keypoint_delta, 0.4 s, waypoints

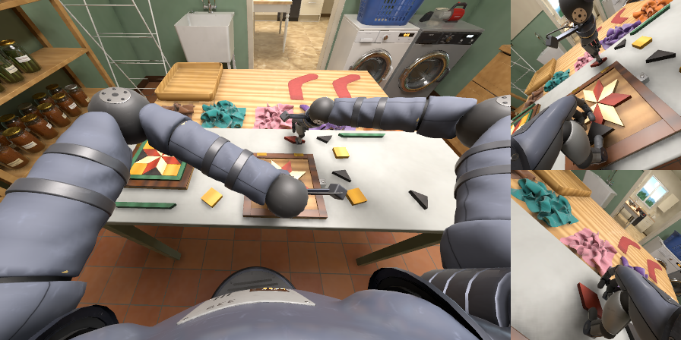R 164 481 529, -1 100 1, -9 -1 100, 24, tips 17 20 106, 16 74 108, 6 44 74, -10 40 66, -22 40 59. L 77 454 243, 6 100 0, 2 0 -100, 17, tips 17 -24 107, 17 -68 108, 6 -45 63, -10 -43 56, -22 -42 51. Camera 500, 0 80 60, 100 0 0

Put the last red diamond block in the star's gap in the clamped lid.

R500500500500499496499499505i500499500r500500500l500500500 L515508501501499516503499485t500493497i501507497m500501500r500500500l501501501
